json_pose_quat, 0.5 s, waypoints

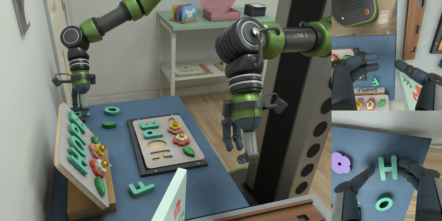R 626 -212 780, 12 0 -99, 3 -100 0, 50, tips 0 -34 145, 12 33 147, -12 33 146. L 375 290 882, 0 0 -100, 30 95 0, 27, tips 0 23 129, 12 -21 131, -12 -21 131. Base. Camera 709 667 1268, -35 -79 -50, -91 41 0
{"right": {"position": [0.626, -0.212, 0.780], "rotation": [0.000, 0.998, 0.017, 0.061], "gripper": 0.050, "thumb": [0.000, -0.034, 0.145], "index": [0.012, 0.033, 0.147], "middle": [-0.012, 0.033, 0.146]}, "left": {"position": [0.375, 0.290, 0.882], "rotation": [0.001, 0.152, 0.988, -0.001], "gripper": 0.027, "thumb": [0.000, 0.023, 0.129], "index": [0.012, -0.021, 0.131], "middle": [-0.012, -0.021, 0.131]}, "base": [0.000, 0.000, 0.000]}

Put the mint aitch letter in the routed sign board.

{"right": {"gripper": 0.032, "thumb": [0.000, -0.025, 0.145], "index": [0.012, 0.024, 0.147], "middle": [-0.012, 0.024, 0.146]}, "left": {"index": [0.012, -0.022, 0.131]}}
